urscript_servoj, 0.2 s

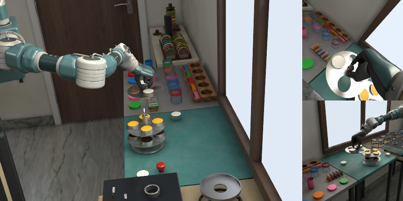R joints 82 47 -96 107 46 -58 79, 583 -91 996, 1 17 -99, 100 -3 1, 8, tips 15 31 124, 15 62 125, 7 45 63, -10 43 56, -22 42 51. Torso joints 784. Base. Camera 125 -1631 1745, 26 85 -46, 94 -34 -9
servoj([1.4283, 0.8154, -1.6834, 1.8672, 0.8075, -1.0193, 1.3868])
rq_move(234)
set_thumb([0.015, 0.031, 0.124])
set_index([0.015, 0.062, 0.125])
set_middle([0.007, 0.045, 0.063])
set_ring([-0.010, 0.043, 0.056])
set_little([-0.022, 0.042, 0.051])
set_torso([0.784])
set_base([0.000, 0.000, 0.0000])

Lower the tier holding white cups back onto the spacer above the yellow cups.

servoj([1.4676, 0.8741, -1.6561, 1.9132, 0.8571, -1.0756, 1.3829])
rq_move(255)
set_thumb([0.016, 0.047, 0.118])
set_index([0.017, 0.047, 0.120])
set_little([-0.021, 0.042, 0.051])
set_base([0.000, 0.000, 0.0002])
